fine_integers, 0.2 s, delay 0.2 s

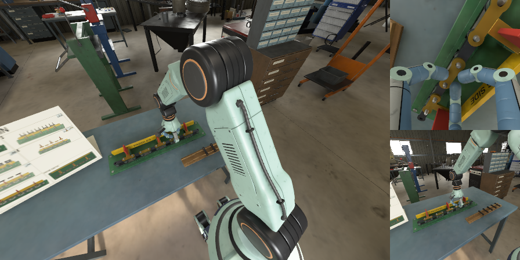R 459 83 42, -11 1 -99, 99 -1 -11, 15, tips 0 -19 133, 11 8 131, -12 8 131. Base. Head -28 52. Camera 40 175 643, 54 -29 -79, -47 -88 0
45948,8306,4203,-21702,-21500,1069,1481,0,-1935,13250,1067,750,13119,-1158,753,13094,0,0,0,-4892,9069

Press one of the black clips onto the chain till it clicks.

45945,8308,4230,-21702,-21504,1062,3183,0,-2412,13310,2091,1170,13217,-2071,1152,13265,-2,-1,0,-4889,9069
